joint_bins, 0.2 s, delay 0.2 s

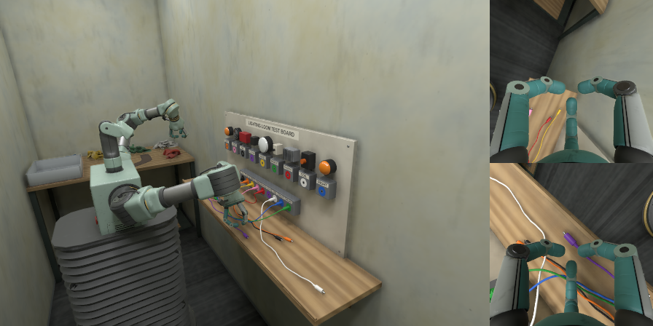R joints 114 39 -114 117 -137 131 110, 445 -296 43, 6 -53 -85, -9 84 -53, 22, tips 0 -19 133, 16 10 132, -17 10 133. L joints 158 57 -129 104 -141 135 40, 435 485 282, 29 51 -81, 40 71 58, 22, tips 0 19 133, 16 -10 133, -17 -9 133. Torso joints 216. Base. Camera 4 -1182 640, 44 84 -31, 88 -48 -4

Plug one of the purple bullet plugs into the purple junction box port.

120 141 135 124 133 118 128 40 128 128 128 128 128 128 128 128 128 128 128 128 128 128 128 128 40 128 128 128 128 128 128 128 128 128 128 128 128 128
